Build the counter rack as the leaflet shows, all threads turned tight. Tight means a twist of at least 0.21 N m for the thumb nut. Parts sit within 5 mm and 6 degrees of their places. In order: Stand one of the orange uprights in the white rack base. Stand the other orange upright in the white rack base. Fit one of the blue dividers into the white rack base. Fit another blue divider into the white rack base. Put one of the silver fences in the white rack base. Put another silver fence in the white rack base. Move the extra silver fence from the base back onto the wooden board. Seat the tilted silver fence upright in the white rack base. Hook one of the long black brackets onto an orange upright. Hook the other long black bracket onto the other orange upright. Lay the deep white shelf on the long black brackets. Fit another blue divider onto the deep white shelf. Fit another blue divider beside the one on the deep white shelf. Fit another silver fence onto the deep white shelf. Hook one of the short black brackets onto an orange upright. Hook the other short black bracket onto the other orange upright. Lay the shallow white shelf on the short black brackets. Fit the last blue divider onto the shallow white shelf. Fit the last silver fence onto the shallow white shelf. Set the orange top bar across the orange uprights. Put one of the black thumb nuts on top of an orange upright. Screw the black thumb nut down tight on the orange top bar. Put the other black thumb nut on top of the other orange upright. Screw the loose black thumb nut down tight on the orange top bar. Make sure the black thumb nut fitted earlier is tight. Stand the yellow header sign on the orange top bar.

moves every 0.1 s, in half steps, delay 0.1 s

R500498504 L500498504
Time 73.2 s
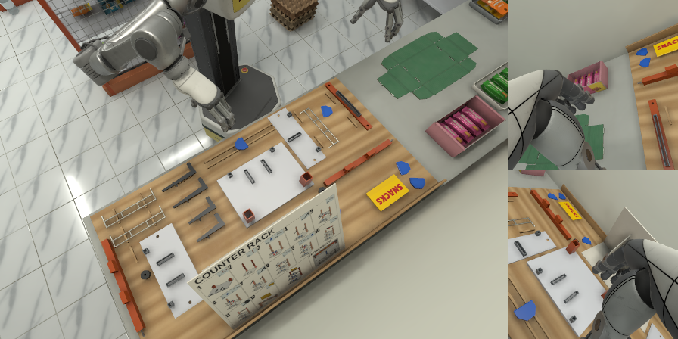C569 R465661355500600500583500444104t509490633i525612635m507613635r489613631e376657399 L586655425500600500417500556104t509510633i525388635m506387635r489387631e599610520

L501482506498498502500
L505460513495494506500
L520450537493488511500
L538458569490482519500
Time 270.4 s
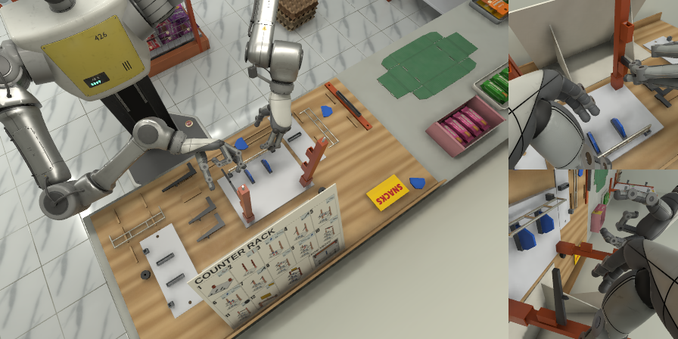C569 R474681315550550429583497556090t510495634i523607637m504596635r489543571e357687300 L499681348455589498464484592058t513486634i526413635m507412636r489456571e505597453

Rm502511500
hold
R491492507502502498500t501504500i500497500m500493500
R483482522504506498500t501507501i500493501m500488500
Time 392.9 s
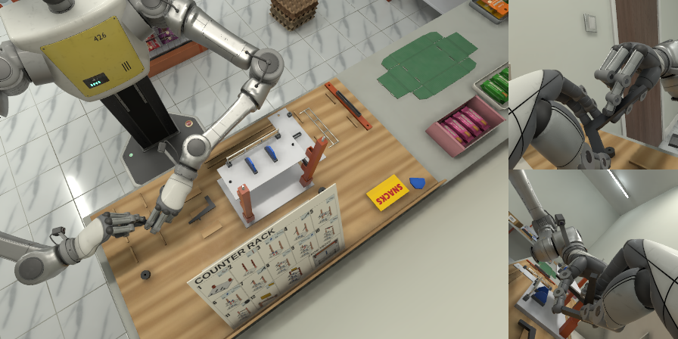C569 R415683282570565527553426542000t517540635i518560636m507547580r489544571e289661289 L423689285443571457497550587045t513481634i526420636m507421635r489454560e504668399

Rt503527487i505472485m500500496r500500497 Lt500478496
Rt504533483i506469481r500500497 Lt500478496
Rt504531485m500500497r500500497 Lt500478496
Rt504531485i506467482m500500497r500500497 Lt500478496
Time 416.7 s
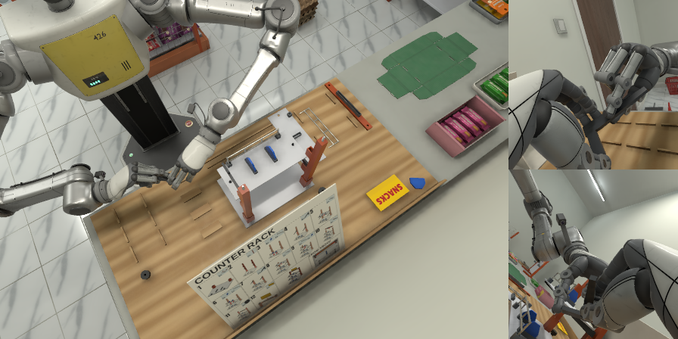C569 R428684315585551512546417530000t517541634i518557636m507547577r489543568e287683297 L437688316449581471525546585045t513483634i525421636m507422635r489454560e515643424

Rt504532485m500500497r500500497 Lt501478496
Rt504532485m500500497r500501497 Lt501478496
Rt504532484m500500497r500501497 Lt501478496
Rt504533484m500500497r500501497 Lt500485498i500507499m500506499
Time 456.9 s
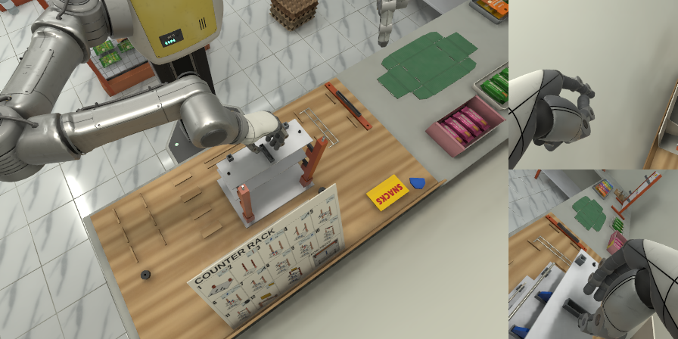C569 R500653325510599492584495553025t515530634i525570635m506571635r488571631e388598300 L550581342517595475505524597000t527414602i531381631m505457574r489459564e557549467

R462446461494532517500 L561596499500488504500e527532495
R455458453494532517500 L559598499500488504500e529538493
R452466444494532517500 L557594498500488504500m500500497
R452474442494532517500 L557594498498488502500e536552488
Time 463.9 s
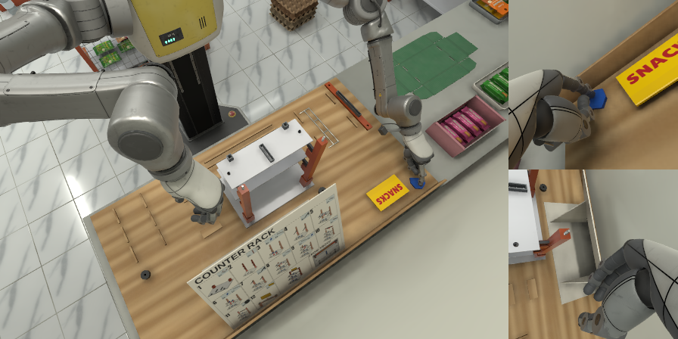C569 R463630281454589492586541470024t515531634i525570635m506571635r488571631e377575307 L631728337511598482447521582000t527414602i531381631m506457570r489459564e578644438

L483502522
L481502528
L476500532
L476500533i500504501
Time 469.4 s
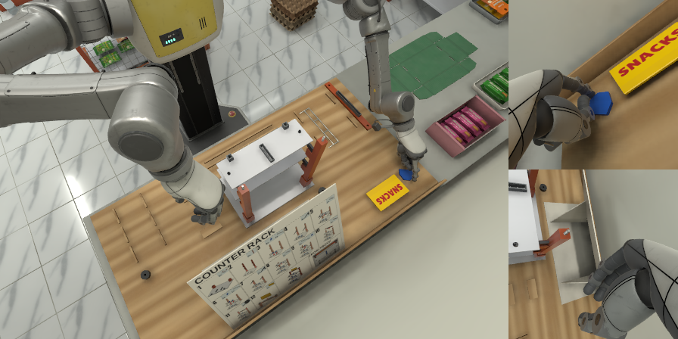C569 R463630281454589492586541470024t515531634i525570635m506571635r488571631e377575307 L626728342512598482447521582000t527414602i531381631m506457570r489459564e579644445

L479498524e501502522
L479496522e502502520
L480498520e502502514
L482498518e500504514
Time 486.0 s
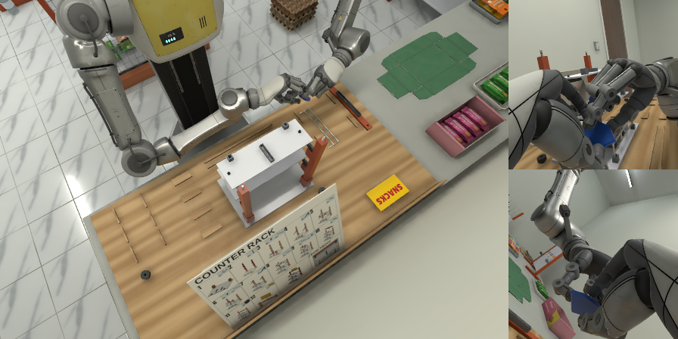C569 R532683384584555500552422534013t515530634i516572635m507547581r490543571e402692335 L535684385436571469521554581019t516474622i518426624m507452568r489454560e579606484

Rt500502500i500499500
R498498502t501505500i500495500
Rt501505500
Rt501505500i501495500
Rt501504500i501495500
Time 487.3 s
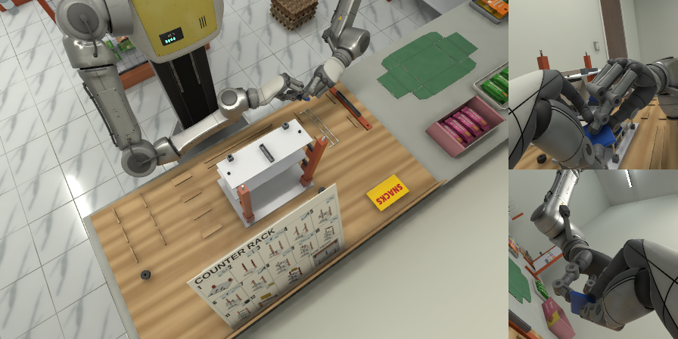C569 R532682385584555500552422534000t517541634i518559636m507547580r490543571e403692335 L535684385436571469521554581019t516474623i518426624m507452568r489454560e579606484

Rt504532484i505469482r500500497
Rt504531485m500500497r500500497
Rt504531485i505470484m500500497r500500497 Lt500496499i501506498r500500501
Rt504531485m500500497r500500497 Lt500497499i501507498m500500501
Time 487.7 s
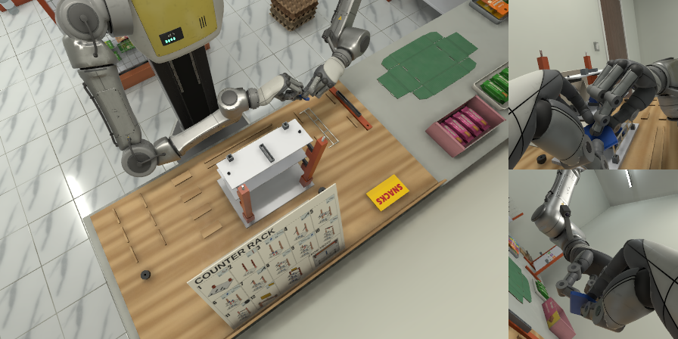C569 R532683385584555500552422534000t517543634i519557635m507547576r489544568e403692335 L535684385436571469521554581013t517469622i518428623m507452568r489454560e579606484

Rt504531485m500500497r500501497 Lt500497499
Rt504531485m500500497r500501497 Lt500498500i501508498m500499500
Rt504531484m500500497r500501497 Lt500498500m500500499
R498498500t504531484m500500497r500501497 L498498502t500499500r500500499
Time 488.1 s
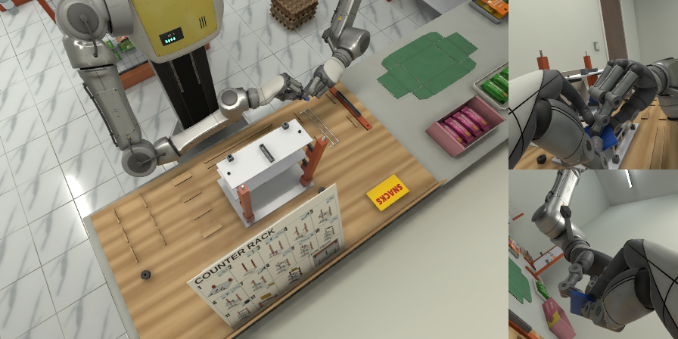C569 R532683385584555500552422534000t517543634i518557635m507548572r489545563e403692335 L535684385436571469521554581010t517466621i518429624m507451568r489454561e579606484

Rt504531484m500500497 Lt499499500
Rt504531485i506470483m500501497r500501499 Lt499500500
Rt504531485r500501499 Lt500498500i501507498
Rt504531485 L496500502t500498500
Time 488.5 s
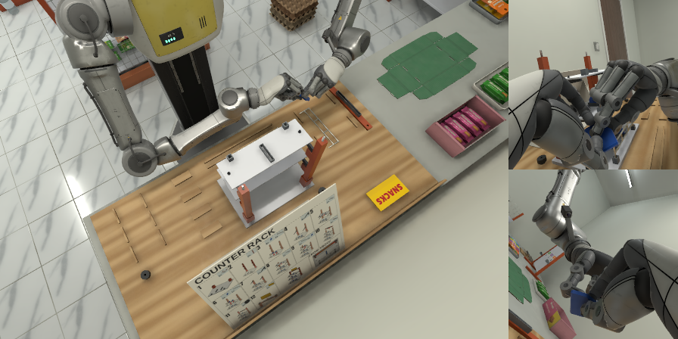C569 R532683385584555500552422534000t517543633i518557635m507548568r489546561e403693335 L535683385436571469521554581008t517465621i518430624m507452568r489454560e579606484

Rt504531485 Lt500498500i501507498
R496496500t504531485
Rt504531485
Rt504531485
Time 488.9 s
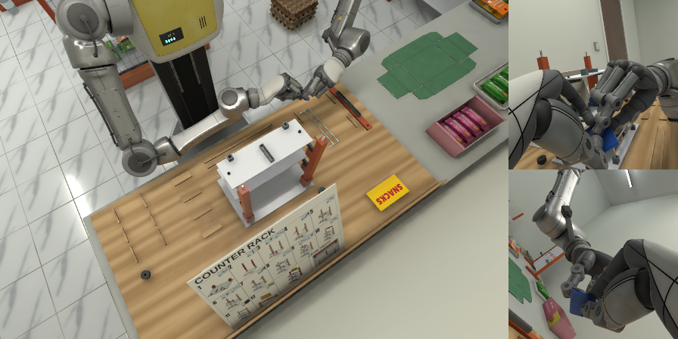C569 R532683385584555500552422534000t517543634i518557635m507549568r489546560e403693335 L535683385436571469521554581007t517464621i518431624m507452568r489454560e579606484

Rt504531485 L498500502
Rt504531485
Rt504531485 L496498500
Rt504531485
Rt504531485 Lt500497500i501507498
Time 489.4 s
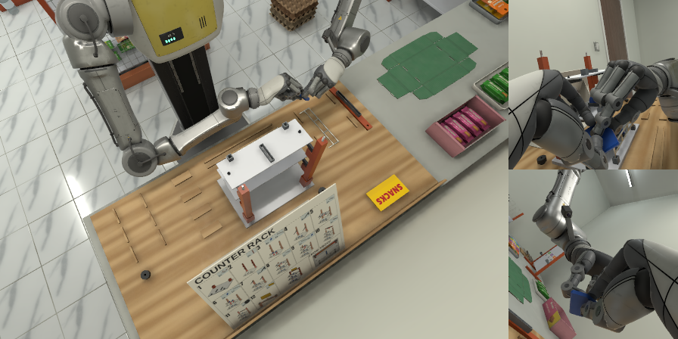C569 R532683385584555500552422534000t517543634i518557635m507549568r489546560e403693335 L535683385436571469521554581007t517464621i518432624m507452568r489454560e579606484

Rt505531485
Rt505531485
Rt505531485 Lt500499500i501503499
Rt505531485 Lt500500499i500500499
Rt505531485 Lt500501500i500499500
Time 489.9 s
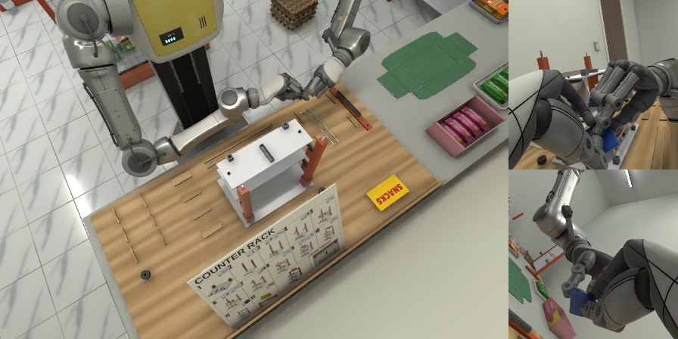C569 R532683385584555500552422534000t517543634i518557635m507549568r489546560e403693335 L535683385436571469521554581006t517464622i518432624m507452568r489454560e579606484

Rt505531485 Lt500501500
Rt505531485 Lt500502500i500499500
Rt505531485 Lt500503500i500498500
Rt505531485 Lt499506500i499495499m500500501r500501501
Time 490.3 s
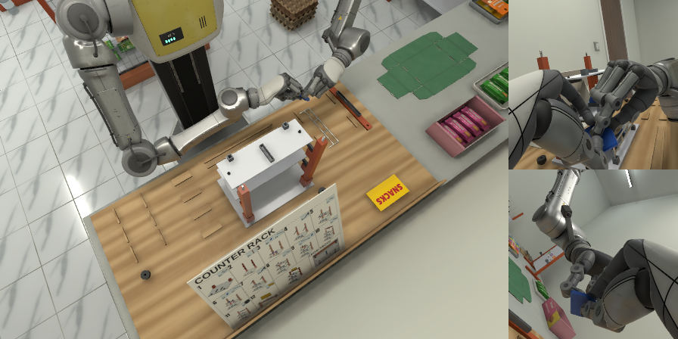C569 R532683385584555500552422534000t517543634i518557635m507549568r489546560e403693335 L535683385436571469521554581008t517465621i518430624m507452568r489454560e579606484

Rt505531485 L498498502t498509500i498490499m500501506r500502505
Rt505531485 Lt498512501i498489500m500502508r500501507
Rt505531485 Lt498510501i499493500m500502508r500500507
Rt505531485 Lm500500506r500501506
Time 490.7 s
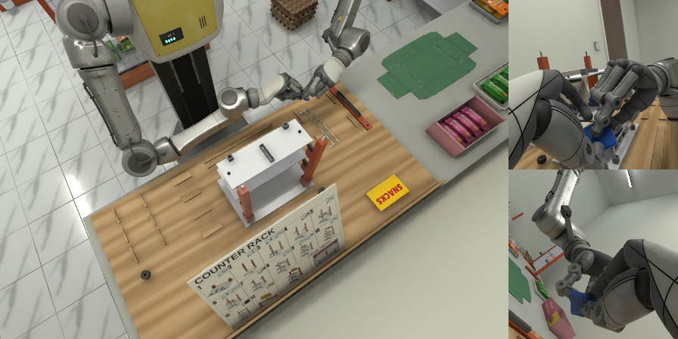C569 R532683385584555500552422534000t517543634i518557635m507549568r489546560e403692335 L535683385436571469521554581022t516474622i517421623m507453573r489455564e579606484

Rt505531485 Lm500499504
Rt505531485 Lm500499503r500501503
Rt505531485
Rt505531485
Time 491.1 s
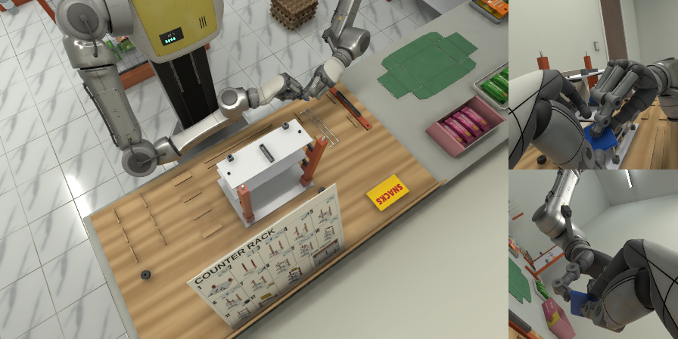C569 R532683385584555500552422534000t517543634i518557635m507549568r489546560e403692335 L535683385436571469521554581029t515480622i516418623m507453580r489456571e579606484

Rt505531485
Rt505531485
Rt505531485
Rt505531485
Rt505531485 L496498500
Rt505531485
Rt505531485 L496498500
Rt505531485
hold
L500496502
L509484507506496499500
L523470513514492500500
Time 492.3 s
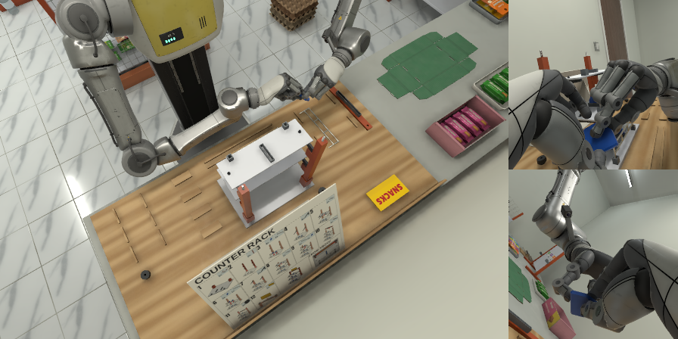C569 R532683385584555500552422534000t517543634i518557635m507549568r489546560e403692335 L535683385436571469521554581029t515480622i516418623m507453580r489456571e579606484

L530460516520488498500
L537454510526484499500
L539454494530482497500
R494496495 L539460474530480497500
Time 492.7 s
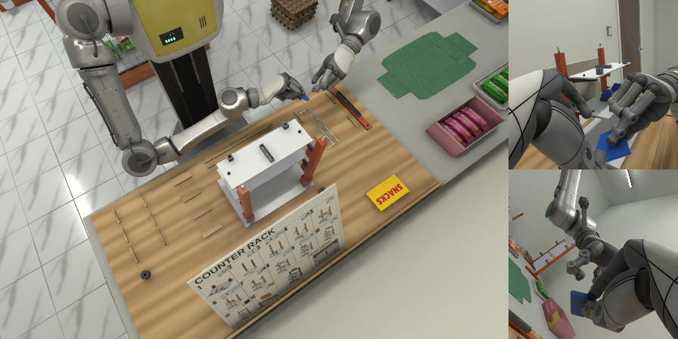C569 R532683385584555500552422534000t517543634i518557635m507549568r489546560e403693335 L541676387439575474514542590029t515480622i516418623m507453580r489456571e575598491

R488484481496500502500 L526478451530480497500
R480468467490502503500 L515494435532480498500
R473452457483506508500 L510504429532480500500
R469440452477508511500 L510506429530480499500
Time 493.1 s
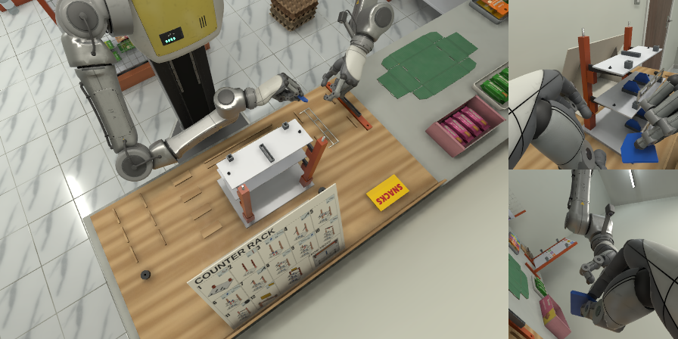C569 R529678380583556496553424537000t517543634i518557635m507549568r489546560e402687329 L548672377444582486499517599029t515480622i516418623m507453580r489456571e576594486

R469428450470508513500 L515504437528482497500e510468411
R470420448468508512500 L522502448527484497500e505470418
R468416448466510512500 L524500463518488498500e503482438
R468418448466510514500 L519500474510492497500e503494460
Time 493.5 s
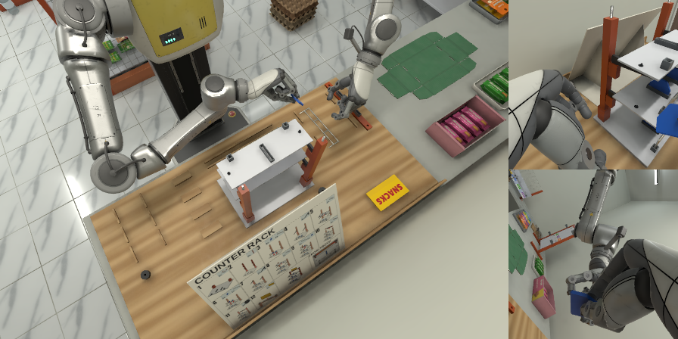C569 R523664368577561479562438548000t517543634i518557635m507549568r489546560e404659309 L553674364446584496487497599029t515480622i516418623m507453580r489456571e579587468

R466422446466510514500 L510500487506496499500
R465426440468510514500
R461438433468510512500e464362480
R458450427468510512500
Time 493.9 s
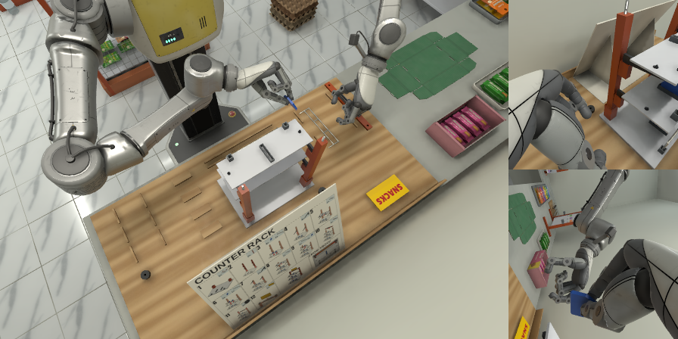C569 R517650357569561461570456556000t517543634i518557635m507549568r489546560e403627300 L555674362446584498485493599029t515480622i516418623m507453580r489456571e579586463

R455468420468510514500
R455488418468510514500
R457508421468510512500
R460524427470510513500
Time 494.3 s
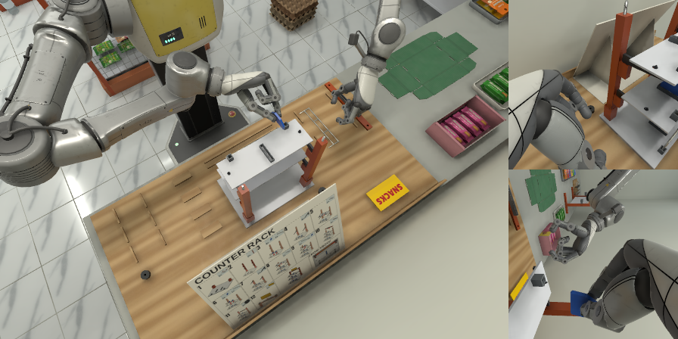C569 R508643339560555443577476559000t517543634i518557635m507549568r489546560e391606298 L555674362446584498485493599029t515480622i516418623m507453580r489456571e579586463

R470536446475508511500e478494501
R481544470481506508500e500512500
R491540487489504505500e506522497
R496530498494502501500e508524497
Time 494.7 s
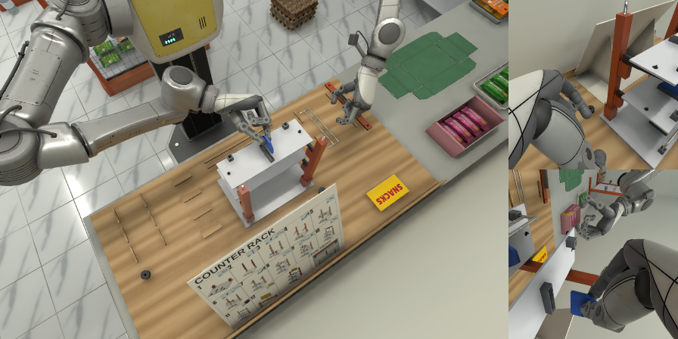C569 R501649327553548430582493557000t517543634i518557635m507549568r489546560e385605299 L555674362446584498485493599029t515480622i516418623m507453580r489456571e579586463

R496516502
R496506502
hold
R498498502
hold
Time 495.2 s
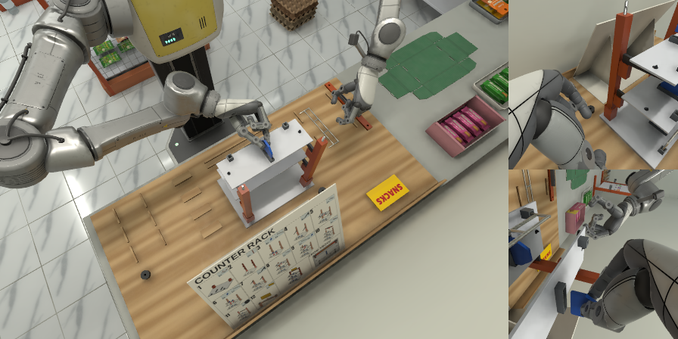C569 R501654326552546428582495557000t517543634i518557635m507549568r489546560e386608298 L555674362446584498485493599029t515480622i516418623m507453580r489456571e579586463

hold
R498500502
R496506502502500498500
R496510502502500496500
R498508502
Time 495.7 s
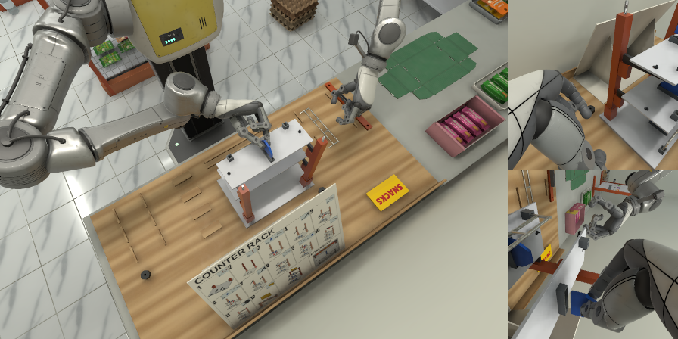C569 R501655326552547429582494557000t517543634i518557635m507549568r489546560e386609298 L555674362446584498485493599029t515480622i516418623m507453580r489456571e579586463

R498508502
R498508502
R498508500
R498508500
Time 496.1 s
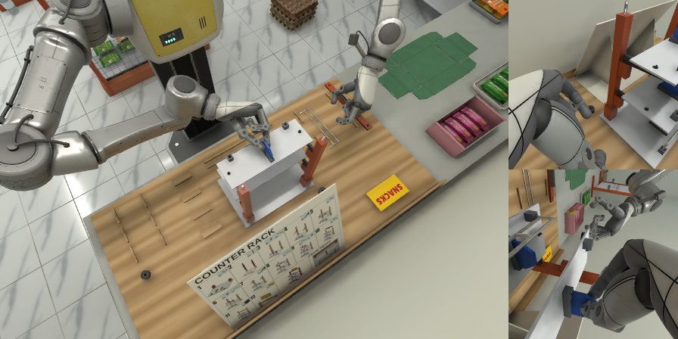C569 R501657326553546429582493557000t517543634i518557635m507549568r489546560e386612298 L555674362446584498485493599029t515480622i516418623m507453580r489456571e579586463

R496508500
R496508500
hold
R498500502
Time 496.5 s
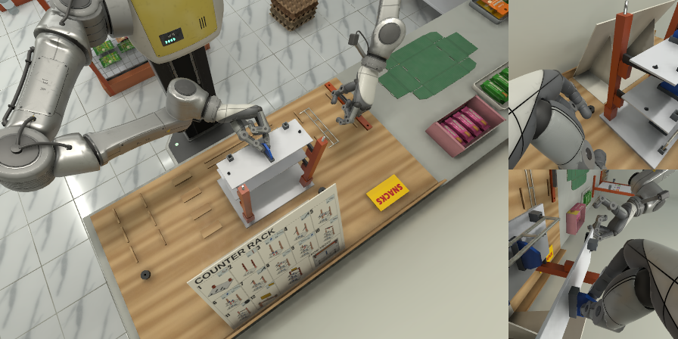C569 R501659326553546429582493557000t517543634i518557635m507549568r489546560e385614298 L555674362446584498485493599029t515480622i516418623m507453580r489456571e579586463

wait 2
Rt506529486i505471484
Rt503515495i502485494
Rt500499500i499500500
Ri500501500
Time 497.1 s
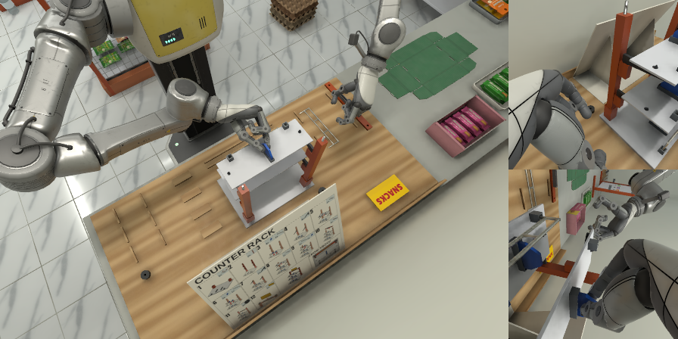C569 R501659326553546429582493557000t517543634i518557635m507549568r489546560e386614298 L555674362446584498485493599029t515480622i516418623m507453580r489456571e579586463

hold
Rt500500499i501500500
Rt500499500i500501500
Rt499495500i499505500m500500501r500499501
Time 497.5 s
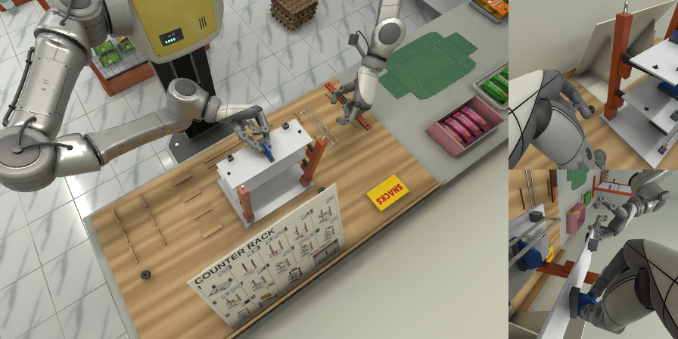C569 R501659326553546429582493557000t517540634i518559636m507549568r489546560e386614298 L555674362446584498485493599029t515480622i516418623m507453580r489456571e579586463

Rt498491500i498511499m500499505r500498505
Rt498490500i498511499m500499504r500498508
Rt499494500i499508500m500499507r500498508
Rm500500505r500499506
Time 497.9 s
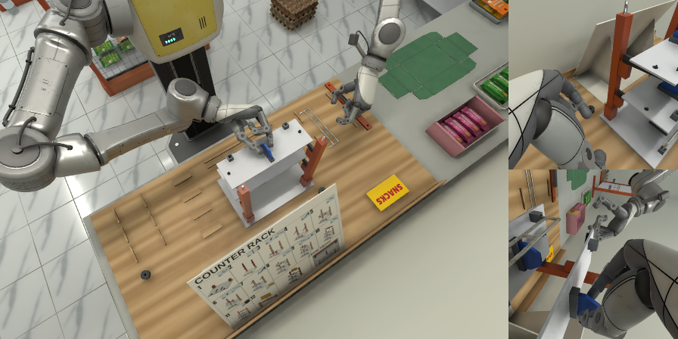C569 R501659326553546429582493557010t516532634i517568635m507548571r489544565e386614298 L555674362446584498485493599029t515480622i516418623m507453580r489456571e579586463

Rm500501504
Rm500500502r500500502
Rm500500502
Rm500500502
